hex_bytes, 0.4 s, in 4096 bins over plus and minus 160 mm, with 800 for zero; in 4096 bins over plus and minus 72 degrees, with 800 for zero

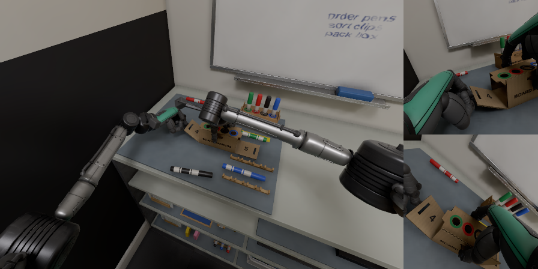R 63 428 457, 4 100 8, 40 -9 91, 68, tips 15 8 124, 23 90 125, 6 91 125, -10 43 56, -22 42 51. L -56 454 511, 61 78 12, -36 41 -84, 0, tips 21 -44 80, 17 -48 125, 6 -43 75, -10 -40 66, -23 -39 59. Base. Head -2 36. Camera 490, 0 69 72, 100 0 0

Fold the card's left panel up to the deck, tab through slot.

80480880E80080080073780080080080080080080080080080080080080080080099B7A38047D68937E5FFF800800800800800800800800800800800800800800800800800800800800
